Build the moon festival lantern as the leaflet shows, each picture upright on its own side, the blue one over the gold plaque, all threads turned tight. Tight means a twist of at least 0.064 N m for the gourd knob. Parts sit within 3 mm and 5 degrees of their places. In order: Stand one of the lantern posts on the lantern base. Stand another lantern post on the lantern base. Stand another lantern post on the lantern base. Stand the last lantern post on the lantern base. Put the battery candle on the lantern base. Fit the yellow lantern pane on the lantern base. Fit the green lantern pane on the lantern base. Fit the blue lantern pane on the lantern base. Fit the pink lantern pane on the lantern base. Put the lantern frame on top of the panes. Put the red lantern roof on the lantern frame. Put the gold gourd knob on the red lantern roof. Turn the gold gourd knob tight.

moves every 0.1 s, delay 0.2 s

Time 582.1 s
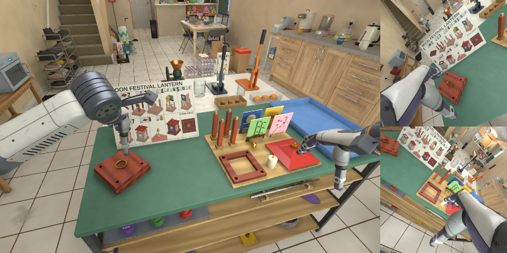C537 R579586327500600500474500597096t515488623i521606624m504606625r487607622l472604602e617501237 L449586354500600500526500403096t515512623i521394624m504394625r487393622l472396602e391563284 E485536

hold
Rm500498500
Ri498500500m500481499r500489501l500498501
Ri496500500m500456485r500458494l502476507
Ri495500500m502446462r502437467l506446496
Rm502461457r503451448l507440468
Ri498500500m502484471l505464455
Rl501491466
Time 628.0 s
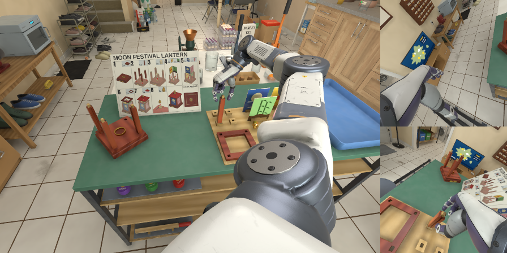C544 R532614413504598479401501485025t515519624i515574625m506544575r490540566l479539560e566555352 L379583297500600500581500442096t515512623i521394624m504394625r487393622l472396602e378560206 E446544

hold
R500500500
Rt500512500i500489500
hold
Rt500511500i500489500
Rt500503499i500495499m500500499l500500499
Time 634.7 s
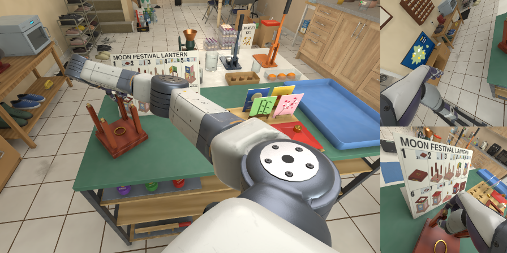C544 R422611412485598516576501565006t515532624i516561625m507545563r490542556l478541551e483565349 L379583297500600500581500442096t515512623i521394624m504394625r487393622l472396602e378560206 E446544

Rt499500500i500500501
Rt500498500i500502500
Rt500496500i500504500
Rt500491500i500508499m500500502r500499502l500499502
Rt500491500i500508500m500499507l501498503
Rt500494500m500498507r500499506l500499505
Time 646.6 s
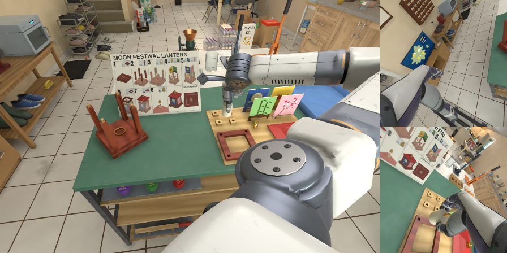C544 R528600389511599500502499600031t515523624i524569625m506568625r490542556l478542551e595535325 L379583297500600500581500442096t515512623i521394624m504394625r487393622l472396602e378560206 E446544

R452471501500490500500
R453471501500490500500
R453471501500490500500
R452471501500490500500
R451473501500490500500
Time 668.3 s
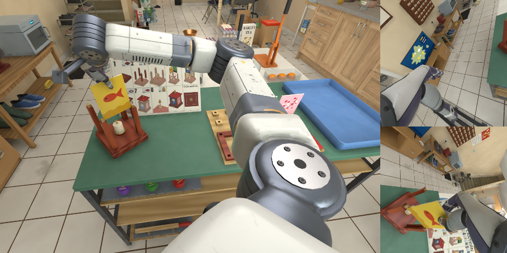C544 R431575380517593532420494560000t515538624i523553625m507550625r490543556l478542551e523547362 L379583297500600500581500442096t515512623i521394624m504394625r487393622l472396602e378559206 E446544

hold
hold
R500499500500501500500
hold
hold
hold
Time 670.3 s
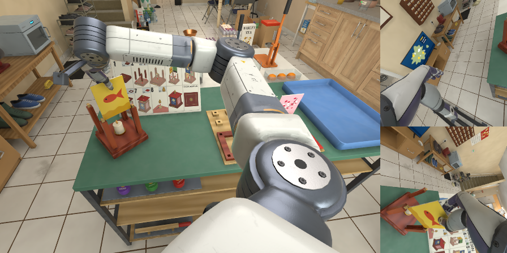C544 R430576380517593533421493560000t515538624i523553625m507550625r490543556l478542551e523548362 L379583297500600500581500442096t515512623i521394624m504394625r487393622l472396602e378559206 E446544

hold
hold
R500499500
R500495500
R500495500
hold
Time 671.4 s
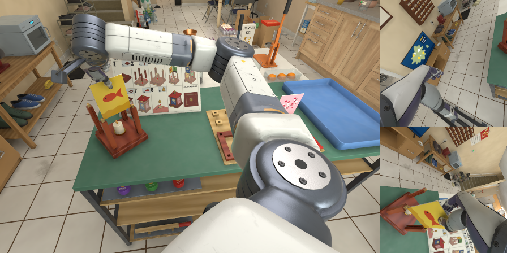C544 R430575380517593533421493560000t515538624i523553625m506551625r490543556l478542551e523547362 L379583297500600500581500442096t515512623i521394624m504394625r487393622l472396602e378559206 E446544

R500500501499500500500
hold
hold
hold
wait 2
R501500500500500499500
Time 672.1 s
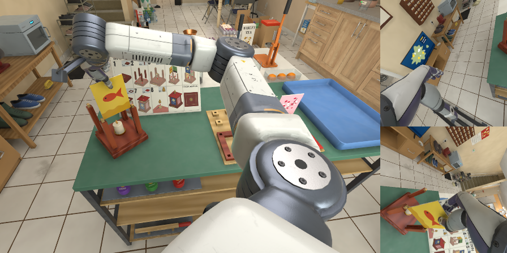C544 R430575380517593532421494560000t515538624i523553625m506551625r490543556l478542551e523547362 L379583297500600500581500442096t515512623i521394624m504394625r487393622l472396602e378559206 E446544

R501501499
hold
R500500500
hold
hold
hold
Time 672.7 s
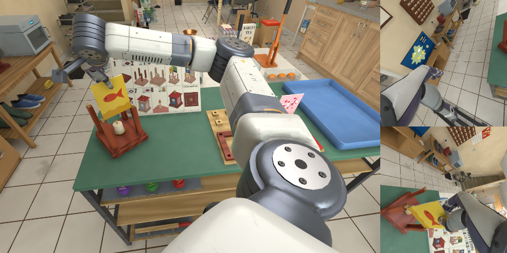C544 R431575380518593532420494560000t515538624i523553625m506551625r490543556l478542551e523547362 L379583297500600500581500442096t515512623i521394624m504394625r487393622l472396602e378559206 E446544

hold
R499500500
R499501500
R500502500
R500503500
R500504500
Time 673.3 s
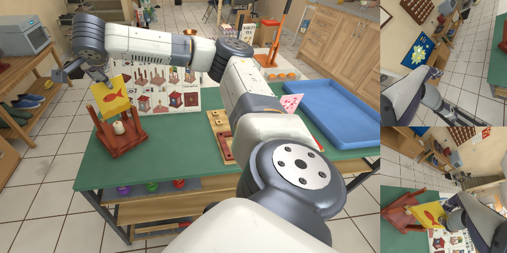C544 R431576380518593532421494560000t515538624i523553625m506551625r490543556l478542551e522548362 L379583297500600500581500442096t515512623i521394624m504394625r487393622l472396602e378559206 E446544

R500504500
hold
R500501500
hold
hold
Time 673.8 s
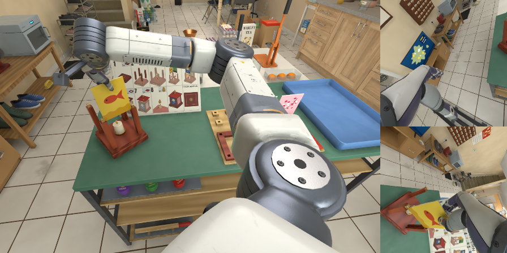C544 R430577380518593532420494560000t515538624i523553625m506551625r490543556l478542551e523548362 L379583297500600500581500442096t515512623i521394624m504394625r487393622l472396602e378559206 E446544

hold
R501504500
R501508500
R500513500
R500517499
R500523499
R500529500
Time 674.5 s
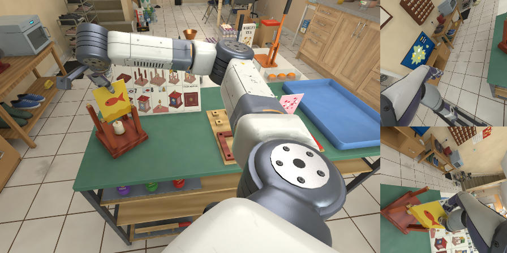C544 R431581380518593532421494560000t515538624i523553625m506551625r490543556l478542551e523550362 L379583297500600500581500442096t515512623i521394624m504394625r487393622l472396602e378559206 E446544

R500533500
R500534500e504508500
R500534500
R500532500
R500527499
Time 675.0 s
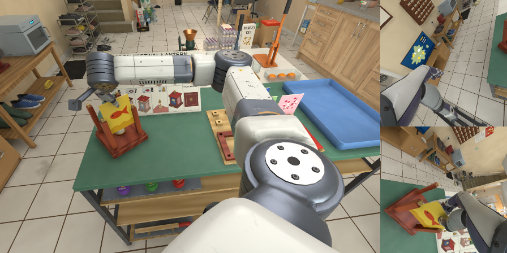C544 R431597380518593532420494560000t515538624i523553625m506551625r490543556l478542551e524555362 L379583297500600500581500442096t515512623i521394624m504394625r487393622l472396602e378559206 E446544

R500519500
R500514500
R500510500
R500508499
R500505500
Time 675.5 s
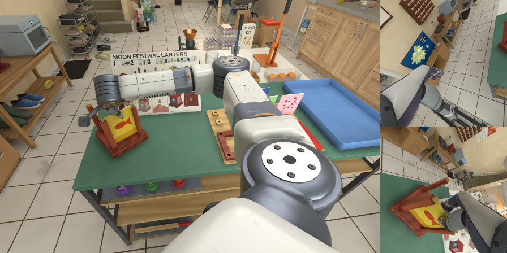C544 R431609380518593532421494560000t515538624i523553625m506551625r490543556l478542551e524559361 L379583297500600500581500442096t515512623i521394624m504394625r487393622l472396602e378559206 E446544

R500502500
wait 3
Rt500506498i500498499m500497499
Rt500499500i500499500m500499500
Rt500498500i500502500m500502500
Rt500496500i500504500m500504500
Rt500492500i501512500m500514500r500499502l500499501
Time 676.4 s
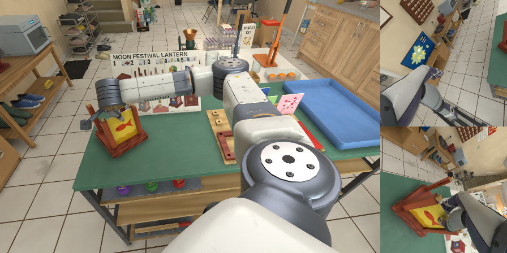C544 R431611380518593532420494560001t515536624i524554625m506551625r490543556l478542551e524560362 L379583297500600500581500442096t515512623i521394624m504394625r487393622l472396602e378559206 E446544

Rt500492500i500509500r501497503l500500503
Rt500496500m500508500r500498506l500499504
R500500500m500502500r500499504l501497504
R500496500l501498505
R500488500r500500502
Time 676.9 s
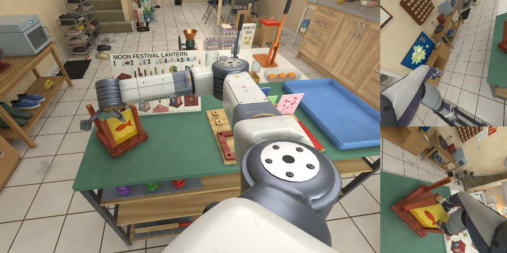C544 R431611380518593532420494560021t515529624i524564625m506565625r490540561l478539556e524560361 L379583297500600500581500442096t515512623i521394624m504394625r487393622l472396602e378559206 E446544

R500475500t500497500i500503500m500503500r500500502
R501463500r500500502l500500502
R507464502500501500500r500500502
R518474505500502501500r500500502
R532487509500504501500r500500502e530492499
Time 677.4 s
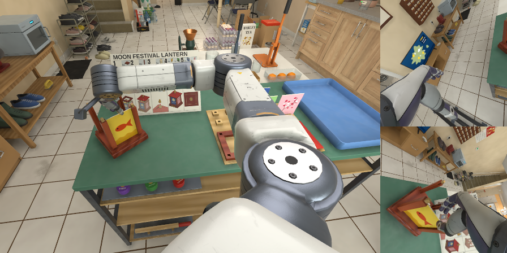C544 R432597380518593532421494561026t515526624i524567625m506567625r490540564l478539560e526556362 L379583297500600500581500442096t515512623i521394624m504394625r487393622l472396602e378559206 E446544

R545495512500506501500e541493497 Le501502502
R552499514499507502500e548493494
R554501514499508502500
R554499514499508502500
R554500514500507501500
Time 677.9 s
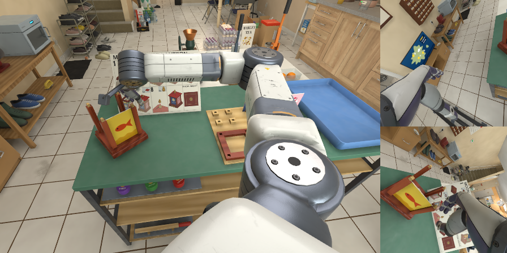C544 R458593387518594529429492570026t515526624i524567625m506567625r490540566l478539560e548552359 L379582297500600500581500442096t515512623i521394624m504394625r487393622l472396602e378560206 E446544

R555500514500507501500
R554500514499508502500
R554500515499508502500
R554500514500507502500
R554500514500508502500
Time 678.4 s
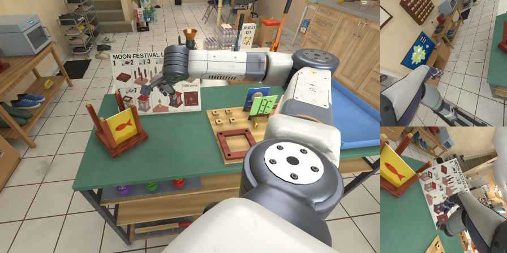C544 R484593394519595526439490578026t515526624i524567625m506567625r490540566l478539560e573550348 L379582297500600500581500442096t515512623i521394624m504394625r487393622l472396602e378560206 E446544

R554500514500508502500
R554500514500507501500
R555500514500507501500
R555500514500508502500
R555500514500508502500
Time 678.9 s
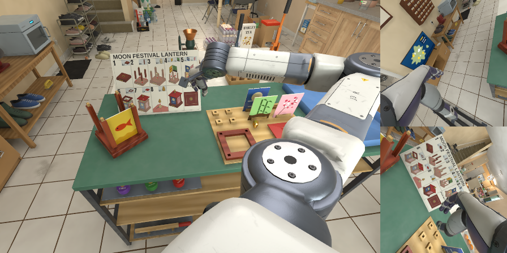C544 R517593402519595524452488587026t515526624i524567625m506567625r490540566l478539560e591545331 L379582297500600500581500442096t515512623i521394624m504394625r487393622l472396602e378560206 E446544

R554500514500508502500
R553500514500507502500e516497474
R555500515501507502500e513500477
R554500515501508502500e512499478
R554502514500508502500e509499482
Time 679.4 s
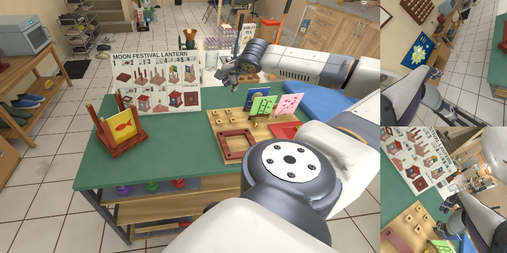C544 R543594409518596522463486592026t515526624i524567625m506567625r490540566l478539560e601544316 L379583297500600500581500442096t515512623i521394624m504394625r487393622l472396602e378560206 E446544

R554504513500507501500
R552508514501507501500
R553515514501508502500
R546521512501507502500
R535524509501505501500
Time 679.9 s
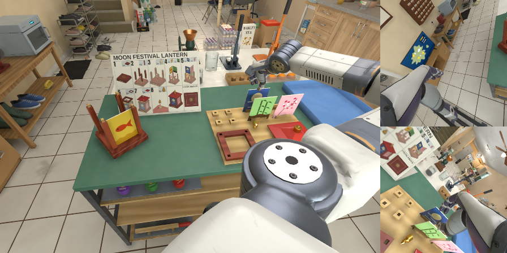C544 R572598416518596520477485596026t515526624i524567625m506567625r490540566l478539560e605543309 L379583297500600500581500442096t515512623i521394624m504394625r487393622l472396602e378560206 E446544

R520521505e500507501
R508514502e500507501
R501508500
R499503500500501500500
hold
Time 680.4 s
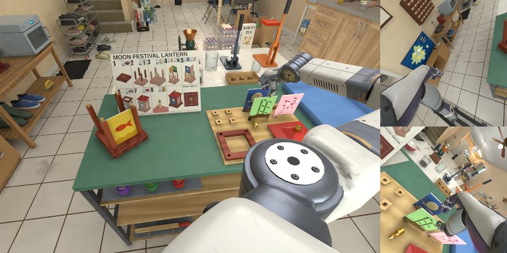C544 R582607418518596520481484597026t515526624i524567625m506567625r490540566l478539560e605546309 L379583297500600500581500442096t515512623i521394624m504394625r487393622l472396602e378560206 E446544

hold
R500500500
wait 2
R500505500
R500511500
R500519500
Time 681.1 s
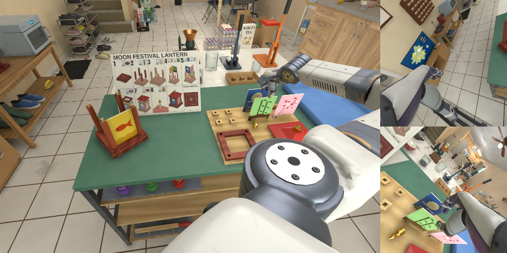C544 R582609419518596520482484597026t515526624i524567625m506567625r490540566l478539560e605546310 L379583297500600500581500442096t515512623i521394624m504394625r487393622l472396602e378560206 E446544

R500524500501500500500
R500521500
R500515500
hold
R501502499
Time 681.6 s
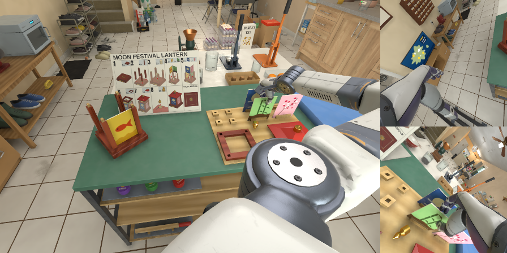C544 R582618418518596520482483597026t515526624i524567625m506567625r490540566l478539560e604549311 L379583297500600500581500442096t515512623i521394624m504394625r487393622l472396602e378560206 E446544

hold
Rt500504500i500496500m500495500
hold
Ri500496500m500495500
Rt500503500i500496500m500495500
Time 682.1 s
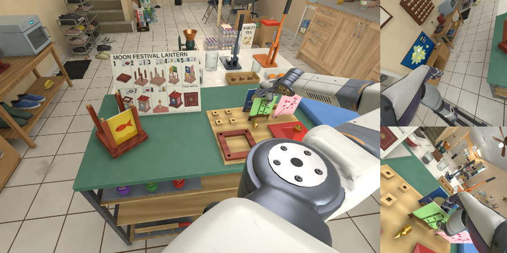C544 R582619418518596520482483597020t515529624i524564625m506564625r490540566l478539560e604549311 L379583297500600500581500442096t515512623i521394624m504394625r487393622l472396602e378560206 E446544

Ri500496500m500495500
Rt500503500i500496500m500495500
Rt500503500i500496500m500495500
Rt500503500i500496500m500495500
Rt500503501i500495500m500495500
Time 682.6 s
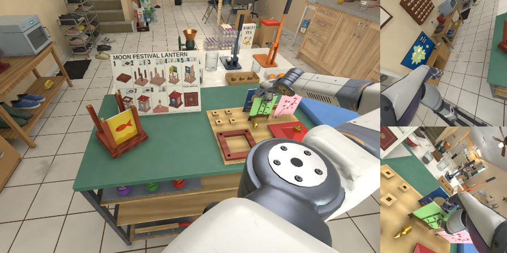C544 R582619418518596520482483597008t515533624i524557625m506555626r490540566l478539560e604549311 L379583297500600500581500442096t515512623i521394624m504394625r487393622l472396602e378560206 E446544

Rt500503501i500495500m500496500
Rt500504500i500495500
Rt500506500m500499500
Rt500504499i499499500m500497499
Rt500508497i499497498m499495497r500500498l501500498
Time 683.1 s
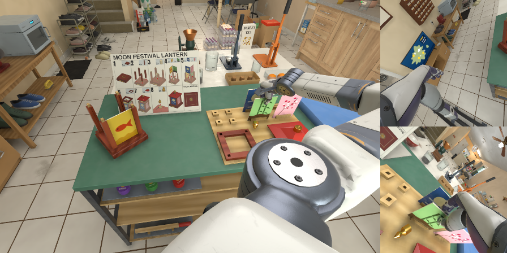C544 R582619418518596520482483597001t515537625i524552626m506552626r490540566l478539560e604549311 L379583297500600500581500442096t515512623i521394624m504394625r487393622l472396602e378560206 E446544

Rt501513495i498494497m499492496r500500497
Rr500500497l501500497
R500498500t501513495r500500497
R500494500r500500497l501500497
R500488500m499492496r500500497
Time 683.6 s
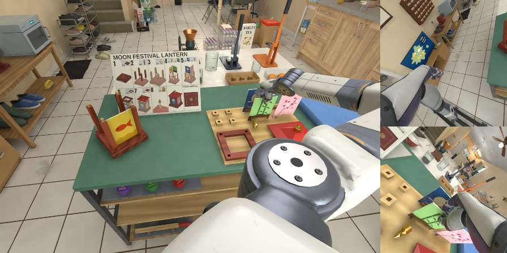C544 R582618418518596520482483597000t515538624i523552625m506551626r490540562l479539557e604549311 L379583297500600500581500442096t515512623i521394624m504394625r487393622l472396602e378560206 E446544

R500482499t501513496r500500497l500500498
R499481499r500501497l500500498e502496495
R499485499
R500491500i499494498m500493497r500501498l500501498
hold
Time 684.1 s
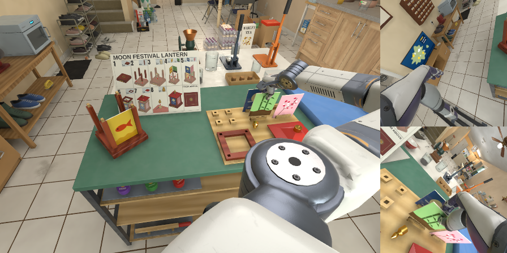C544 R582611418518596521482483597000t515538624i523552625m506550625r490541558l479539553e605547310 L379583297500600500581500442096t515512623i521394624m504394625r487393622l472396602e378560206 E446544

hold
Rr499501499l500501499
hold
R496498499500498500500
R489494497500496500500m499493496r500502499l500501499
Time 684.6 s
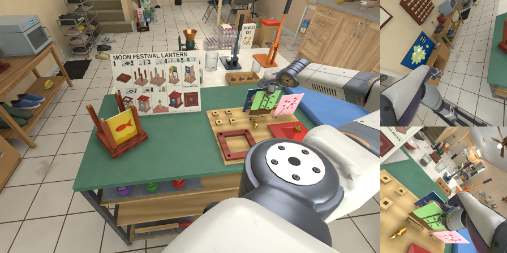C544 R582610418518596520482483597000t515538625i524551625m506550626r490542556l478541551e605546309 L379583297500600500581500442096t515512623i521394624m504394625r487393622l472396602e378560206 E446544

R478488495500492500500
R465482492499487500500
R456477490499483499500e499492501
R452475489499482500500e499494501
R451475489499482500500e498496504
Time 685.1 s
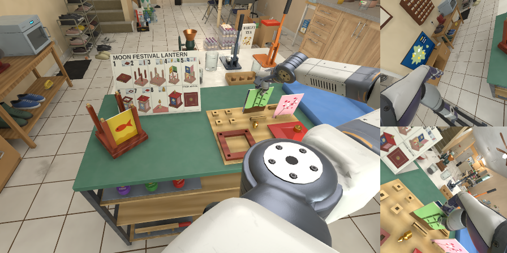C544 R568603415515596523465484592000t515538625i524551625m506550626r490543556l478542551e605543309 L379583297500600500581500442096t515512623i521394624m504394625r487393622l472396602e378560206 E446544

R451475489499481500500
R451474489500481500500
R452475489500482500500
R451475488499482500500
R452475489499481500500
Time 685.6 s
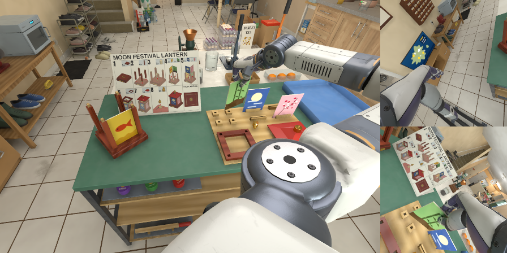C544 R541589409507596526436485575000t515538625i524551625m506550626r490543556l478542551e603541313 L379583297500600500581500442096t515512623i521394624m504394625r487393622l472396602e378560206 E446544

R451475489499481500500e488507523
R452475490499482500500e486508525
R451474490499482500500e483506527
R451475489499481500500e480506529
R450475489500481500500e476506531
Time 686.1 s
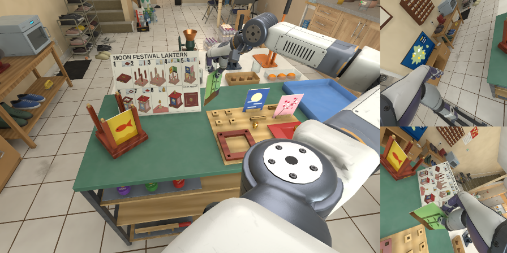C544 R515575403499597525414486549000t515538625i524551625m506550626r490543556l478542551e596544325 L379583297500600500581500442096t515512623i521394624m504394625r487393622l472396602e378560206 E446544

R450476490500482500500
R450482489500481499500
R448487488500480499500
R448494489500480500500
R448498489499481500500
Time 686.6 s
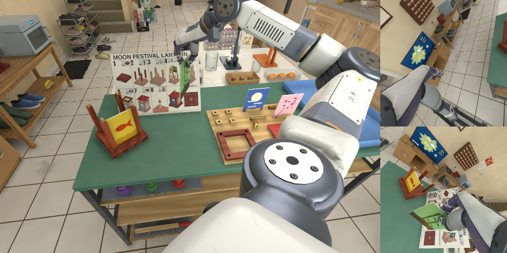C544 R485564396491597523401488512000t515538625i524552625m506550626r490543556l478542551e580547343 L379583297500600500581500442096t515512623i521394624m504394625r487393622l472396602e378560206 E446544

R448499489500481500500
R448500488500480499500
R448500488500480499500e452503523
R447500488500480500500e450502520
R448500489501481500500e448501516
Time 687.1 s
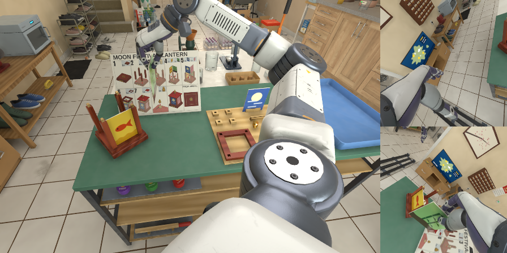C544 R459564391485597518403489479000t515538625i524552625m506550626r490543556l478542551e556550356 L379583297500600500581500442096t515512623i521394624m504394625r487393622l472396602e378560206 E446544

R447500489501481500500e444500513
R447500489501481500500e441499509
R448500489500481499500e439497504
R448500488500480499500e436495499 Le500499500
R449501489501481500500e434493494
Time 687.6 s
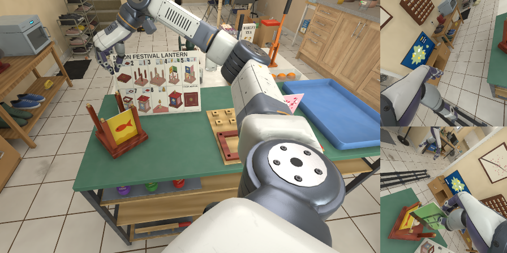C544 R430565385480597512417490446000t515538625i524552625m506550626r490543556l478542551e526550362 L379583297500600500581500442096t515512623i521394624m504394625r487393622l472396602e378560206 E446544

R456504490501484500500e443494490
R467507492501488500500e456495490
R480510496501492500500e472499492
R493512499e491504497
R499511500e499504501
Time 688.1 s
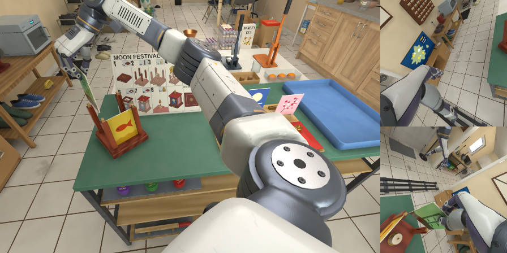C544 R410567380478597507434491425000t515538625i524552625m506550626r490543556l478542551e499547358 L379583297500600500581500442096t515512623i521394624m504394625r487393622l472396602e378560206 E446544

R501507501
R500503500
R500501500t500513495m500494497
hold
hold
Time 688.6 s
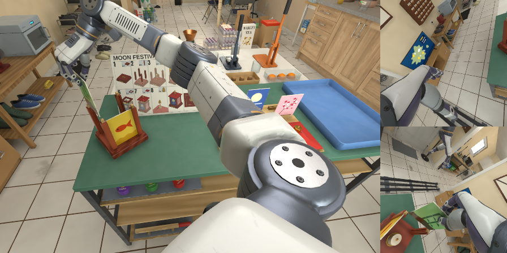C544 R409571380478597507435491425000t515538625i524552625m506550626r490543556l478542551e499549358 L379583297500600500581500442096t515512623i521394624m504394625r487393622l472396602e378560206 E446544

hold
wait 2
R500501499
R499503499500501499500
R499504500
R500504500
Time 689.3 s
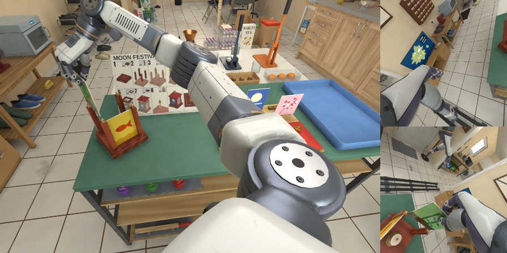C544 R409572380478597508434491425000t515537624i524551625m506550626r490543556l478542551e499549358 L379583297500600500581500442096t515512623i521394624m504394625r487393622l472396602e378560206 E446544

R500505500
R500507500
R500506500
R500504500
R500502500
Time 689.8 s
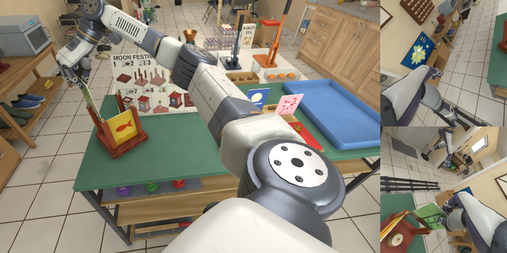C544 R409575380479597508434491425000t515537624i524551625m506550626r490543556l478542551e500551358 L379583297500600500581500442096t515512623i521394624m504394625r487393622l472396602e378560206 E446544

hold
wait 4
R500501499
R500503499
R500504500
R500504500
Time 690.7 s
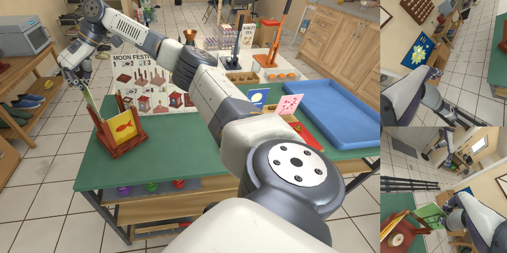C544 R409576380479597508434491425000t515537624i524551625m506550626r490543556l478542551e500552358 L379583297500600500581500442096t515512623i521394624m504394625r487393622l472396602e378560206 E446544

R500503500
R500502500
hold
hold
hold
